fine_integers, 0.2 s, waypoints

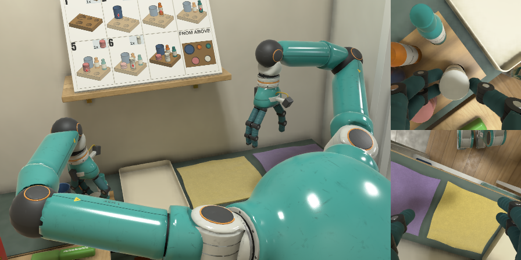R 325 -181 220, 0 0 -100, 1 100 0, 111, tips 0 -65 146, 12 63 147, -12 63 147. L 576 259 90, 8 -20 -98, -91 -42 1, 34, tips 0 25 146, 12 -25 147, -12 -26 146. Base. Camera -331 599 703, 71 -56 -42, -64 -77 -6
32518,-18142,21968,175,31406,7,11111,0,-6490,14598,1152,6331,14715,-1151,6331,14715,57635,25877,9025,25289,-16175,2729,3358,0,2508,14599,1151,-2516,14699,-1152,-2604,14650,0,0,0

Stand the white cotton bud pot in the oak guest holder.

32890,-17801,21258,446,31383,-127,9680,0,-5818,14550,1152,5309,14667,-1152,5309,14667,57597,25821,9976,25287,-16176,2739,3890,0,2855,14598,1151,-2865,14696,-1152,-2953,14649,0,0,0
